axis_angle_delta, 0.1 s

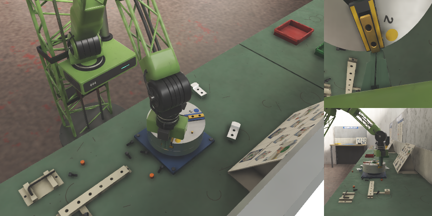R 799 -184 99, 0 0 -100, 88 47 0, 0. Base. Camera 1163 -586 838, -48 50 -72, 70 71 2

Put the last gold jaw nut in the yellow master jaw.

position: -0.2 0.3 0.0
base: 0.0 0.0 0.0
